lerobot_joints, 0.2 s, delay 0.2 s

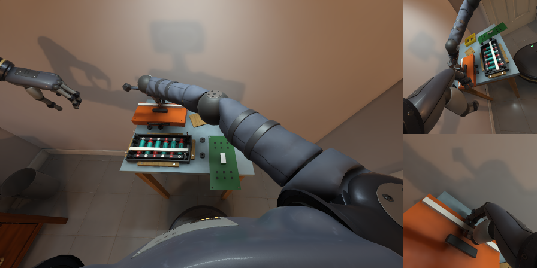R joints 78 -15 -92 27 49 -64 70, 717 62 51, 0 0 -100, 96 -27 0, 9, tips 15 34 125, 24 59 125, 6 58 126, -10 40 62, -21 40 56. L joints 85 53 -68 62 115 -95 -73, 577 359 233, 1 0 -100, -8 100 0, 38, tips 15 -21 124, 23 -73 126, 6 -73 125, -10 -40 66, -21 -39 60. Torso joints 703. Base. Head -14 55. Camera 119 -17 564, 56 -14 -82, -24 -97 0
{"right_j1.pos": 78.4, "right_j2.pos": -15.3, "right_j3.pos": -92.3, "right_j4.pos": 27.0, "right_j5.pos": 49.4, "right_j6.pos": -63.6, "right_j7.pos": 69.7, "right_grip.pos": 10, "right_thumb_x.pos": 15.0, "right_thumb_y.pos": 34.3, "right_thumb_z.pos": 124.7, "right_index_x.pos": 23.8, "right_index_y.pos": 58.7, "right_index_z.pos": 125.2, "right_middle_x.pos": 6.0, "right_middle_y.pos": 58.2, "right_middle_z.pos": 125.6, "right_ring_x.pos": -9.6, "right_ring_y.pos": 40.2, "right_ring_z.pos": 62.2, "right_little_x.pos": -20.7, "right_little_y.pos": 39.6, "right_little_z.pos": 56.0, "left_j1.pos": 85.3, "left_j2.pos": 53.2, "left_j3.pos": -68.0, "left_j4.pos": 61.5, "left_j5.pos": 115.1, "left_j6.pos": -95.0, "left_j7.pos": -72.9, "left_grip.pos": 39, "left_thumb_x.pos": 15.2, "left_thumb_y.pos": -20.5, "left_thumb_z.pos": 124.0, "left_index_x.pos": 23.4, "left_index_y.pos": -73.2, "left_index_z.pos": 125.5, "left_middle_x.pos": 6.3, "left_middle_y.pos": -73.2, "left_middle_z.pos": 125.2, "left_ring_x.pos": -9.7, "left_ring_y.pos": -40.1, "left_ring_z.pos": 65.8, "left_little_x.pos": -20.9, "left_little_y.pos": -39.3, "left_little_z.pos": 59.5, "t1.pos": 703.1, "forward.pos": 0.0, "left.pos": 0.0, "turn_left.pos": 0.0, "pan.pos": -13.9, "tilt.pos": 54.9}

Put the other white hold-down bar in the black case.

{"right_j1.pos": 79.6, "right_j2.pos": -14.0, "right_j3.pos": -91.7, "right_j4.pos": 29.7, "right_j5.pos": 49.5, "right_j6.pos": -65.3, "right_j7.pos": 70.1, "right_grip.pos": 0, "right_thumb_x.pos": 16.4, "right_thumb_y.pos": 50.1, "right_thumb_z.pos": 119.8, "right_index_x.pos": 22.8, "right_index_y.pos": 52.8, "right_index_z.pos": 123.4, "right_middle_x.pos": 5.6, "right_middle_y.pos": 50.6, "right_middle_z.pos": 122.6, "right_ring_x.pos": -9.5, "right_ring_y.pos": 40.6, "right_ring_z.pos": 57.8, "right_little_x.pos": -20.7, "right_little_y.pos": 39.8, "right_little_z.pos": 53.6, "left_j1.pos": 85.3, "left_j2.pos": 53.2, "left_j3.pos": -68.0, "left_j4.pos": 61.6, "left_j5.pos": 115.1, "left_j6.pos": -95.0, "left_j7.pos": -72.9, "left_grip.pos": 40, "left_thumb_x.pos": 15.3, "left_thumb_y.pos": -20.3, "left_thumb_z.pos": 124.0, "left_index_x.pos": 23.2, "left_index_y.pos": -73.0, "left_index_z.pos": 125.5, "left_middle_x.pos": 6.4, "left_middle_y.pos": -73.3, "left_middle_z.pos": 125.2, "left_ring_x.pos": -9.8, "left_ring_y.pos": -40.2, "left_ring_z.pos": 65.7, "left_little_x.pos": -21.4, "left_little_y.pos": -39.3, "left_little_z.pos": 58.9, "t1.pos": 703.1, "forward.pos": 0.0, "left.pos": 0.0, "turn_left.pos": 0.0, "pan.pos": -13.9, "tilt.pos": 54.9}
